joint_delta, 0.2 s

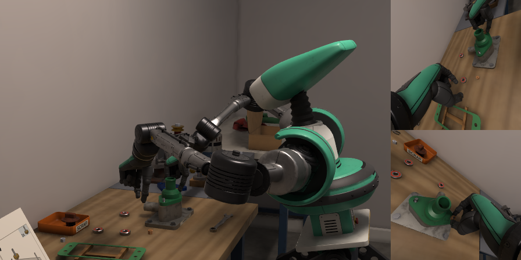R joints 132 36 -112 123 -110 74 -84, 487 -52 89, -1 2 -100, 100 -8 -2, 1, tips 14 35 123, 17 58 125, 7 44 67, -10 40 59, -21 40 54. L joints 130 76 -105 119 102 -59 -3, 493 216 137, 1 0 -100, -71 70 0, 15, tips 15 -26 124, 15 -68 126, 6 -44 74, -10 -40 66, -21 -39 59. Torso joints 164. Base. Camera -102 1554 575, 31 -94 -17, -95 -31 1

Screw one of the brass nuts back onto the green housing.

R506398498435575638729499t502509497i501491497m500500498r500500499l500501498 L501500501500500500500499t500500500i500501499m500500500r500500500l500500501 B500500500
